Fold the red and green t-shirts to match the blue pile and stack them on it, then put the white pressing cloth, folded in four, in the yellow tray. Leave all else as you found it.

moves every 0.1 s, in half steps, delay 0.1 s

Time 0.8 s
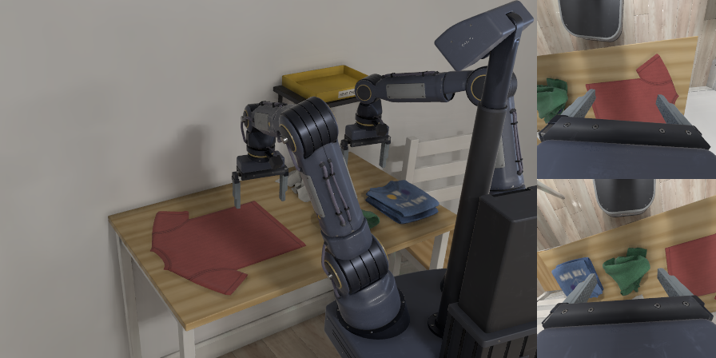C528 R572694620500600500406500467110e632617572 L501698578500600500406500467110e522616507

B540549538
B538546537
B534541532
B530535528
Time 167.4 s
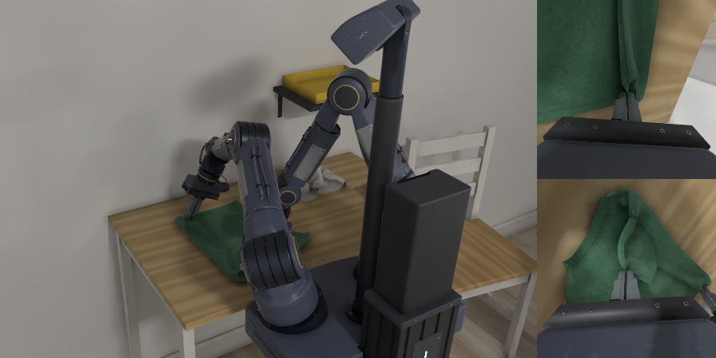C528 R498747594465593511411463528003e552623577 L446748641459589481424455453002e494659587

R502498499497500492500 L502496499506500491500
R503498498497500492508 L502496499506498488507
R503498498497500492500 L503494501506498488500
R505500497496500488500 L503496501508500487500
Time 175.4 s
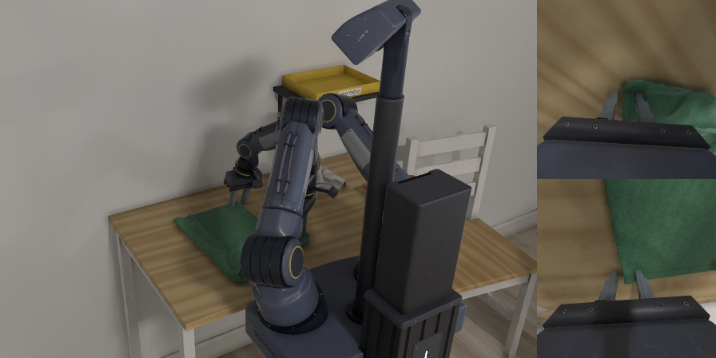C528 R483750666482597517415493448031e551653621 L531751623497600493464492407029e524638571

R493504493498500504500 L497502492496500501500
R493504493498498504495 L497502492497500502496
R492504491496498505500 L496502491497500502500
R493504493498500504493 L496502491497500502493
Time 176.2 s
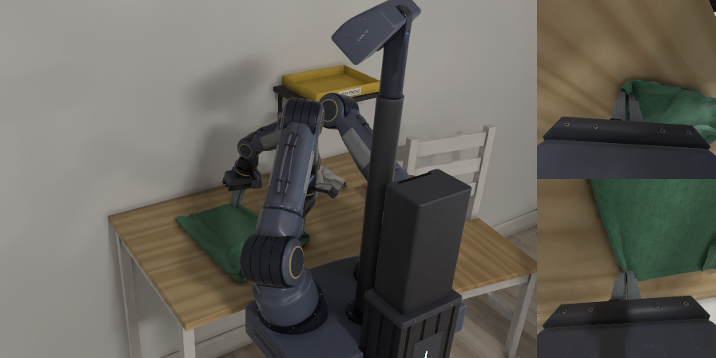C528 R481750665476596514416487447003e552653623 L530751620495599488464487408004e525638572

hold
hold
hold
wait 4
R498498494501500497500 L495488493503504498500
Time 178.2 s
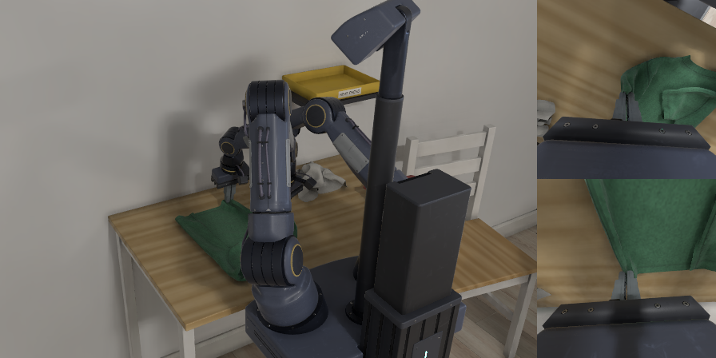C528 R476744661492597523413504450002e543652614 L519733612507600507435510425002e505620551

R490488492505502494500 L471478479508522490500
R489490491504502492500 L471480479506522491500
R489490491504502492500 L469484480507524493500
R490492492503502493500 L469490480507524493500
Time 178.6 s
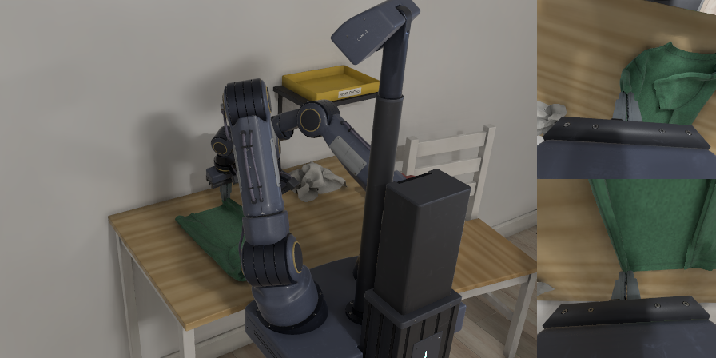C528 R474742660497597526413511452002e539653611 L513728608515598511424519438002e493618544

R490496492503502493500 L471492479508522490500
R489498491504502492500 L470498477506524491500
R489500491505502494500 L468504478504524492500
R490502492505502494500 L468510478502524492500
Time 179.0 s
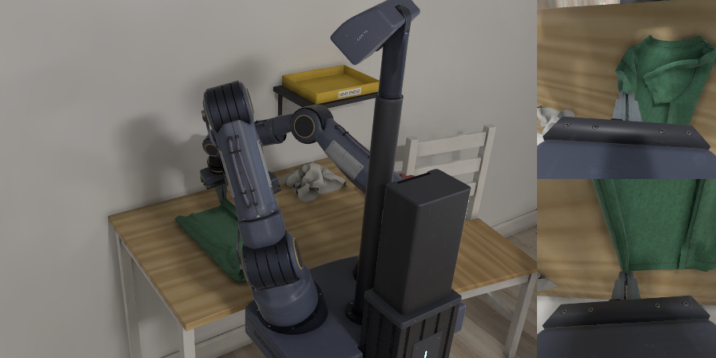C528 R471741658503596529413517454002e535656608 L505727603525596513415528456002e484618538

R490504492505502494500 L471514479502522492500
R489504491504502492500 L471518479503522493500
R490506492504502492500 L471520479503524493500
R489508491504502492500 L469522480503524493500
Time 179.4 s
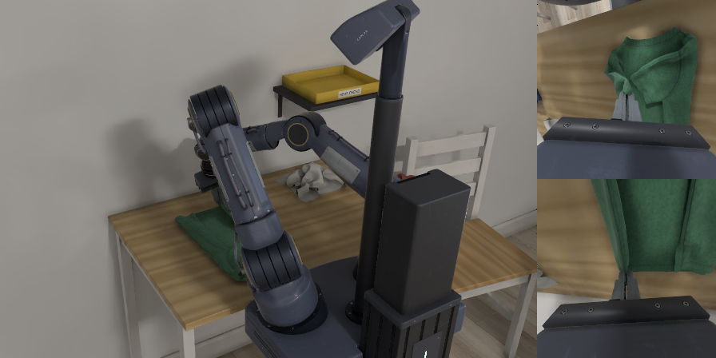C528 R468742657509594532413523456002e530660605 L498730598532594510410533471002e476620536

R490508492504502495500 L471522483503522493500
R491508494505502494500 L475526481502522492500
R494508495504502492500 L476528483502520492500
R493512493504502492500 L476532483503520493500
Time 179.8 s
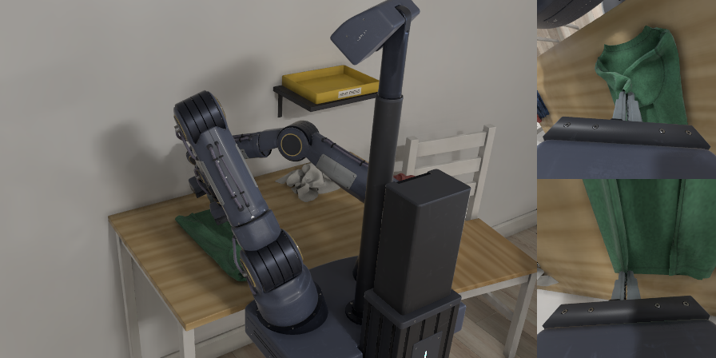C528 R466744655514593535414529458002e526666603 L492736595539592505409539487002e469624538

R493514493504502492500 L477532484501518494500
R493516493504502492500 L479536483500518493500
R494514495505502494500 L481536486500518493500
R498510497504502495500 L490524492
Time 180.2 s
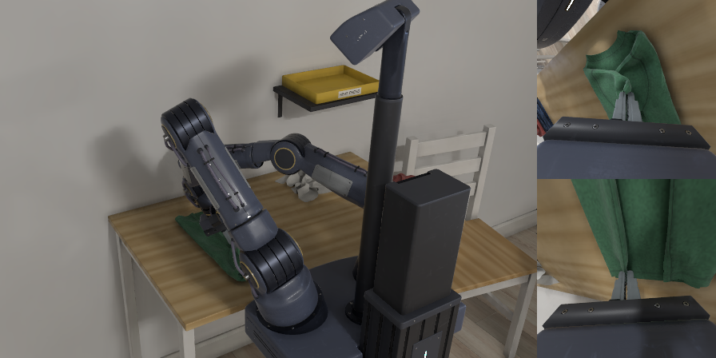C528 R464747654519591537415534460002e522674601 L487742592544590501410544498002e462629541

hold
hold
hold
hold
hold
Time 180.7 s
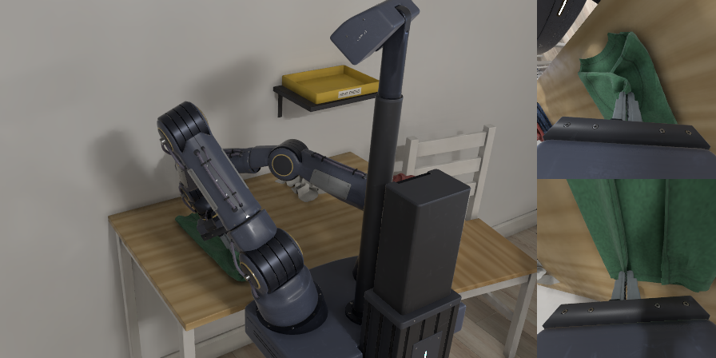C528 R463748654522590538416537461002e520678600 L485746591545589499411545502002e460632542

R504498499 L502498499
hold
R504498499
R504498499
hold
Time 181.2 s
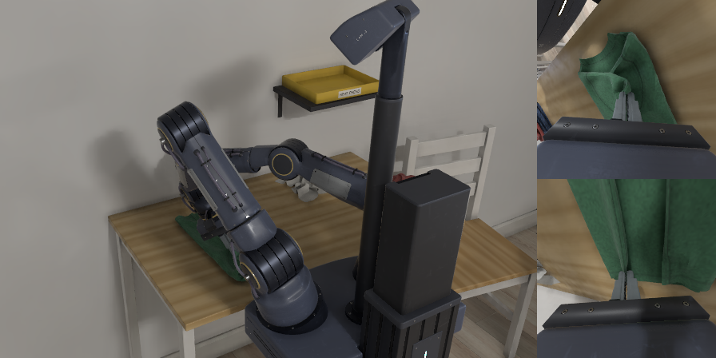C528 R463748654522590538416537461002e520677600 L485746591545589499411545502002e460632542

hold
R504498499498498504510 L503498501501502504510
R504496499497498507500 L503498501501502509500
R504494499497498509500 L503498501502500513500
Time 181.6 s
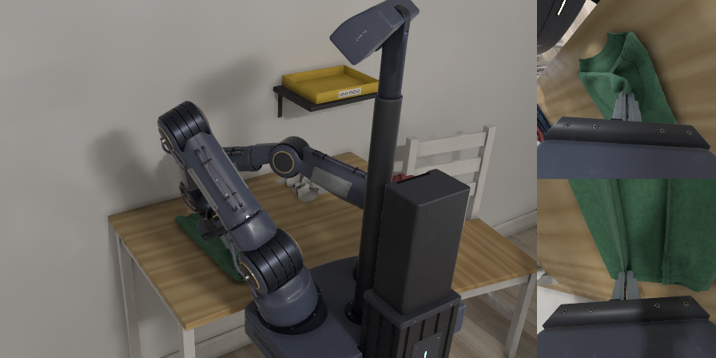C528 R464748654520591537415535460002e521676600 L485746591544590499410544503002e460632542

R502496499496498508516 L501500502502500513513
R502494499496498508500 L501500502499500513500
R499498496497498509500 L500500500500500514500
R498498497495496513500 L497500499501500519500
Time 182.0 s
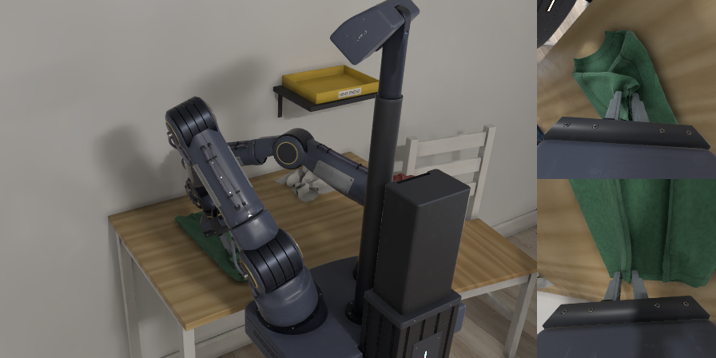C528 R464748654514593535414529458018e523671602 L485746591535594499406535503018e464629543

R497498495490496514500 L494500499500500522500
R495498496490496514500 L493500500500500522500
R493500493491496516500 L490500500500500522500
R488498489493496515500 L483500500501500519500
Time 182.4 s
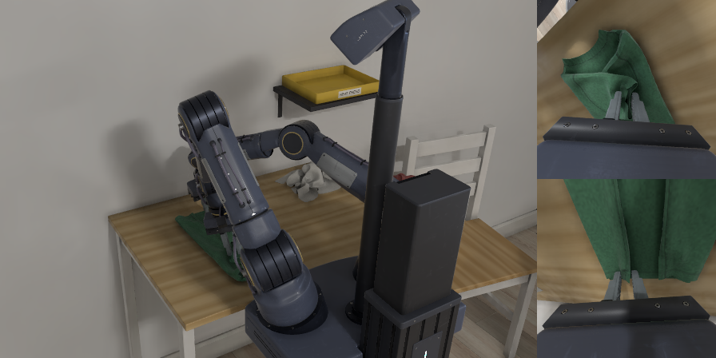C528 R462748653503595530413517454018e527665604 L484746591520598499402520503018e470626544

R482496488495496511500 L477498499501500516500
R481498486496498508500 L473498497502500513500
R484496487496496508503 L472494495501502512504
R494478487493490507500 L478482493500510510500
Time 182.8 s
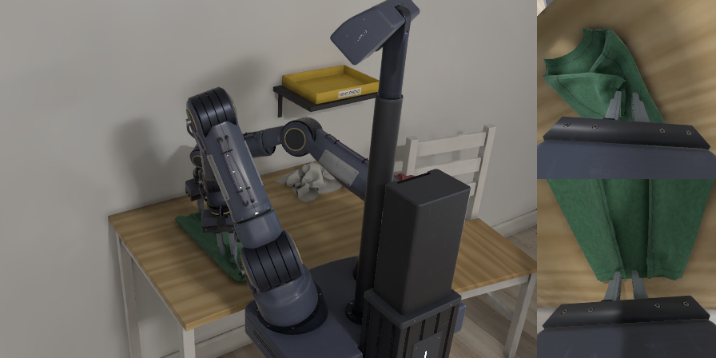C528 R458748651495597526413509451018e528664605 L478746591509600500400509503018e475624545

R506462484492484506507 L485466493500518510507
R516448481492480506500 L493456493501524512500
R522446475491478504500 L495456493501524509500
R528454473493474500500 L500464493502522506500
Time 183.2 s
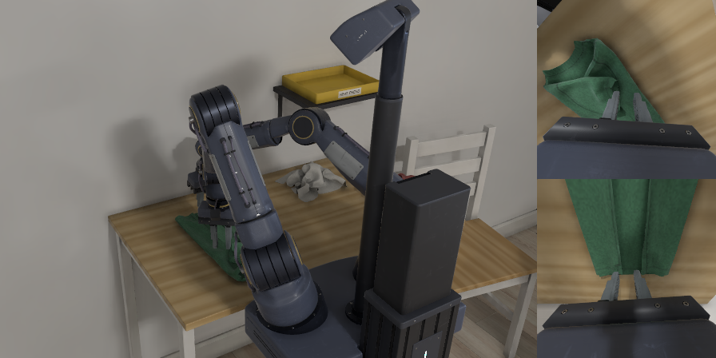C528 R459739647488597519419502441025e533657607 L475739589502600500401502517025e477621540

R536466471496470498500 L503476493499520503500
R546472471498468497500 L508482490498520501500
R554474470498470497500 L509484489500520500503
R562474467498470497500 L511484485500520500500
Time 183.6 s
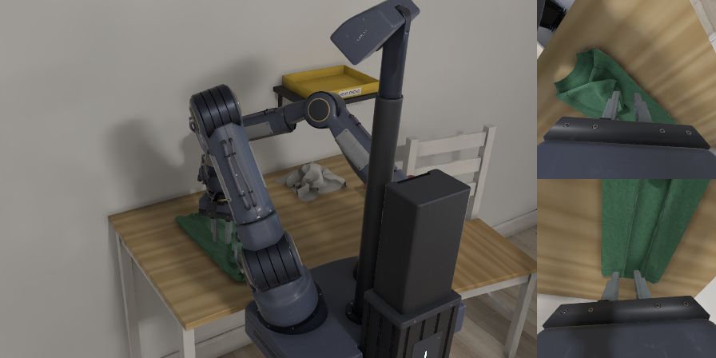C528 R467732641486598513434501425025e542646608 L475734588500600500405500532025e478619534

R567476463497468495503 L510486483500520500500
R571478463497468495500 L512488482500520500500
R573482462497470495500 L512488482500520500500
R574482459498470497500 L512490479500520500500
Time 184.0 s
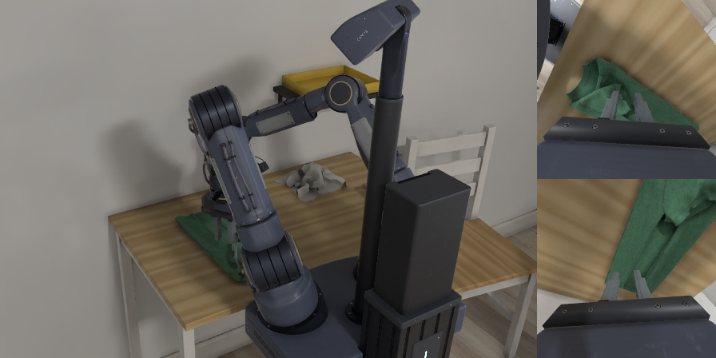C528 R482728634486599508454501411027e555636609 L478731584500600500411500546028e478617529

R571484455498470497500 L512490479500520500500
R567488453497468495500 L512492479500520500500
R562490452497468495500 L512494479500520500503
R553492451498470497500 L512496479500520500500
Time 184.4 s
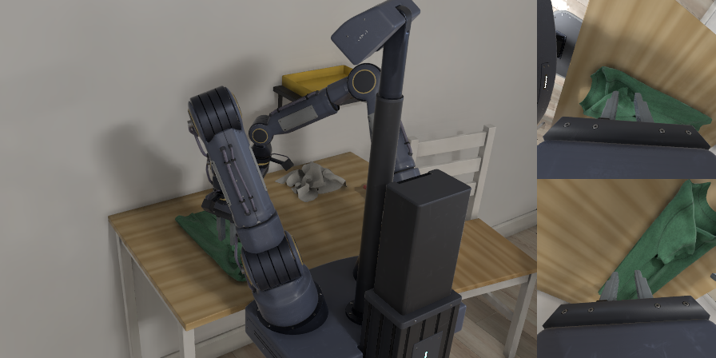C528 R496725624487599504476501403028e569628607 L480730580500600500419500559028e478616524

R547496448498470497503e537488497 L512496482500518500500
R540500445499470498500 L512500482500518500500
R535504444498470501500 L512502482500520500500
R530508445499468503500 L514504481500520500500
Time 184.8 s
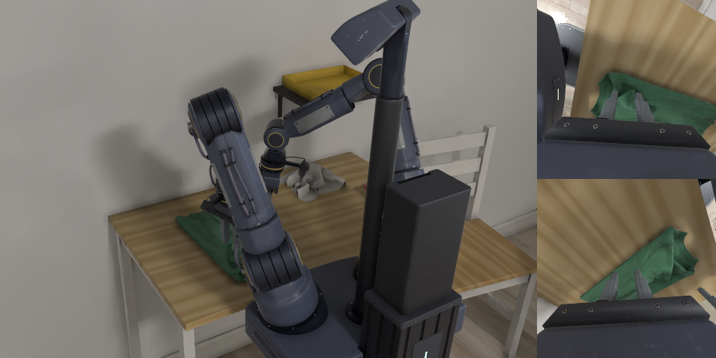C528 R506725613488599500498500400028e578624606 L482729576500600500428500570031e478616521

R530512445499468503500 L515508483500518500500
R529518443499470503500 L515512483500518500500
R529522443498470504500 L515514483500518500500
R528526442498468504500 L515514483500518500500
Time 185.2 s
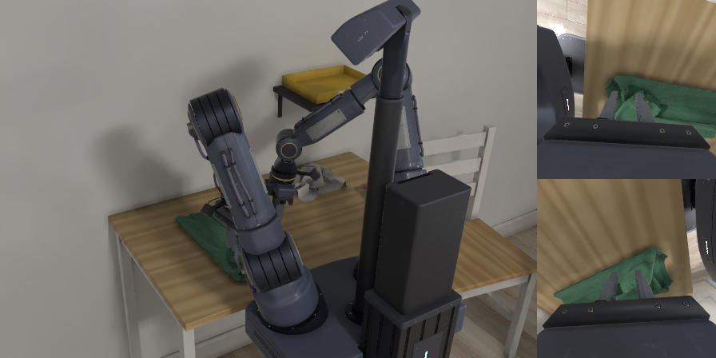C528 R511727603486599498518500402031e582622604 L485731573500600500437500578031e478616520

R528530442498470504500 L515516483500518500500
R525534441499470503500 L516520481500518500500
R523532445499472503500 L516520484500518500500
R515520465499482503500 L510512490
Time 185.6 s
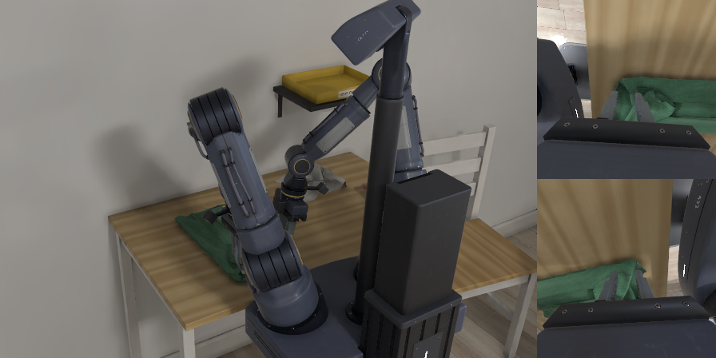C528 R517735589485599493543500410031e582622604 L488736569500600500450500587031e478616521

L505502497500504500500
hold
hold
hold
hold
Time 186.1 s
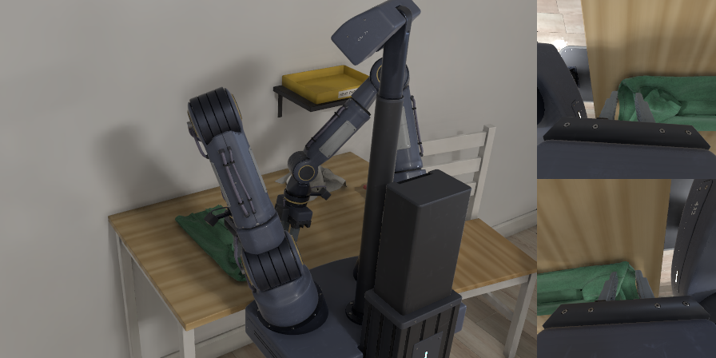C528 R519737586484598492548500412031e581623604 L489737569500600500453500588031e478616522

hold
R499500498
hold
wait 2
R496510491503498505504 L503512493510496498505
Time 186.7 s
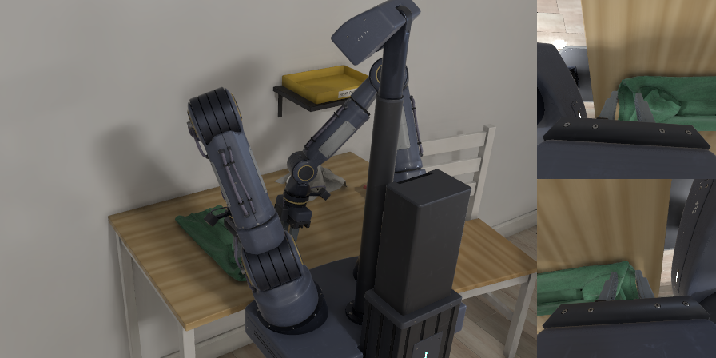C528 R518737586484598492548500412031e580623604 L489737569500600500453500588031e478616522

R491524484507496507509 L504524488518492495509
R490528482510494510500 L504528488522488492500
R492528488510494510500 L504528495520490491500
R497528492 L503528498513494494500
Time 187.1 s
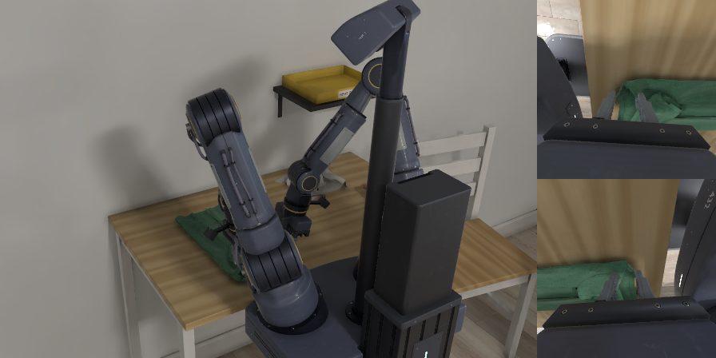C528 R516742584479598496550508414034e575622601 L489742567504599512447492585040e477616521

R501530497 L502530499
R502530499 L502530499
R502528499501500502500 L502528499
R502516499 L502516499
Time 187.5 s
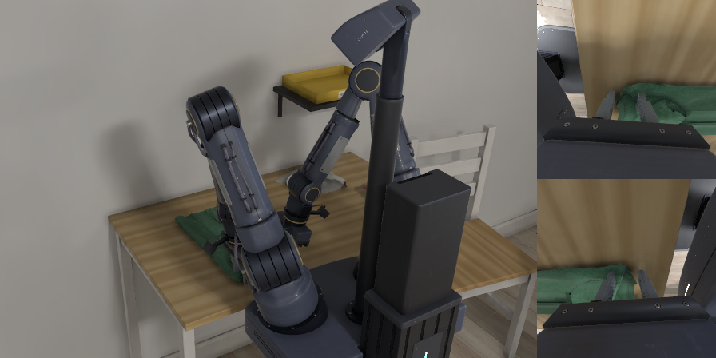C528 R516748583478597497551509414040e567623599 L490748567506599516446490584040e476618528

hold
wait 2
R502500499
L502502499
R502502499
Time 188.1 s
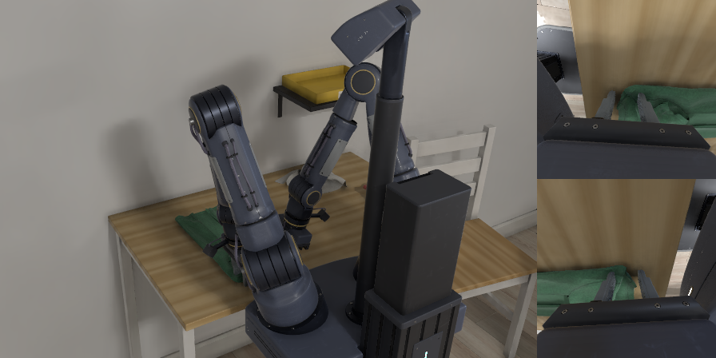C528 R516750583477597498551510414040e564624597 L490750567506599516446490584040e477618532

L502502499
R499502498 L502502499
L502504499
L502504499
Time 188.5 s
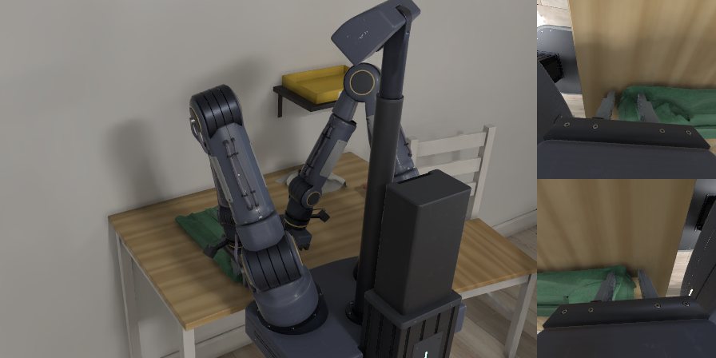C528 R516750583477597498551510414040e564624597 L490750567506599516446490583040e478619533

hold
R502502499 L503504501
hold
hold
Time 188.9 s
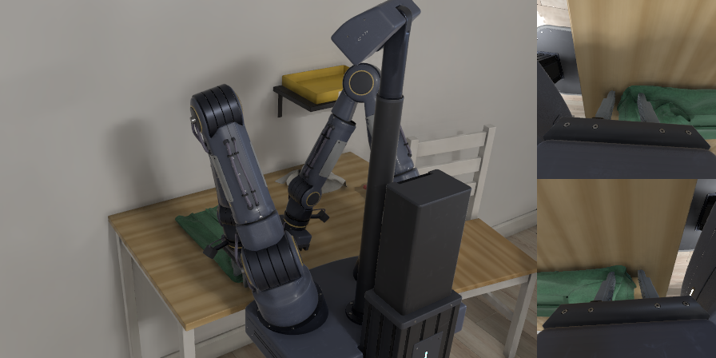C528 R516750583477597498551510414040e563624596 L490751567506599516446490584040e478619534

R501500502500500500495 L501504502503500501495
R501500502503500501490 L499502503506500501490
R499500503504500502500 L499504503506500501500
R498500504504502502484 L499504506506498501485
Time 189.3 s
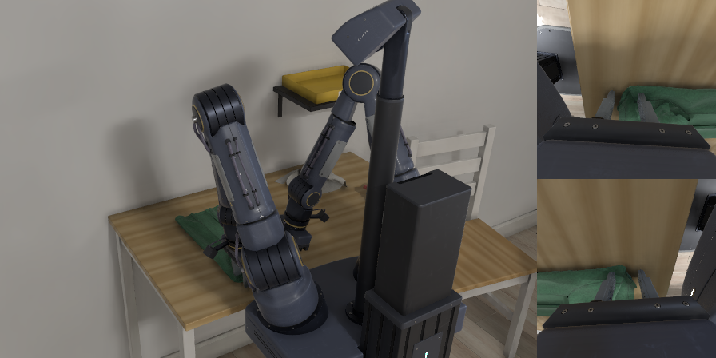C528 R516750583477597499551511415040e563624596 L490751567505598517446489584039e479618534

R497502507504502502500 L493502515507498503500
R497500507502500503493 L494502509507500503494
R498500504502500503500 L494502512
R497500507504502502494 L496502508504500502494
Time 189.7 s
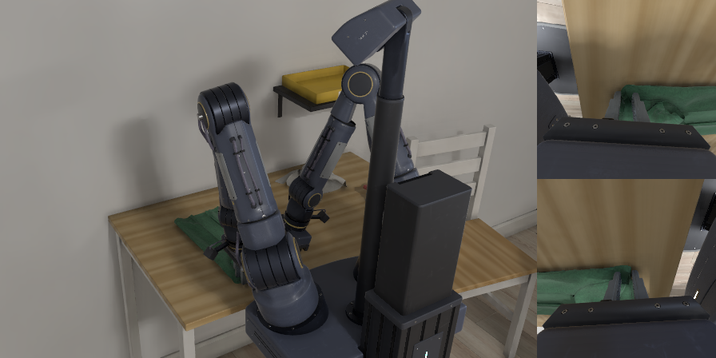C528 R515750584475597501550514415019e562623593 L489751568504598520446486583019e481618536

R496500505 L494504512507500503500
R497500507504500502493 L494502509505500504493
R496502508505500504493 L494504512508498504493
R496502508507502503500 L494504509508498504500
